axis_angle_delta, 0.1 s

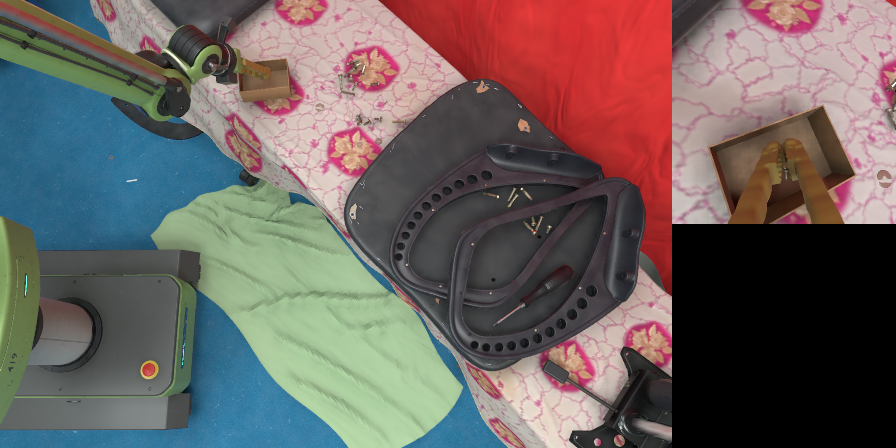R 565 585 51, 34 36 -87, 94 -10 32, 0. Camera 769 -83 1103, -3 27 -96, 100 0 -3

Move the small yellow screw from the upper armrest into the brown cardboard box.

position: 0.0 -0.1 0.0; gripper: 1.5
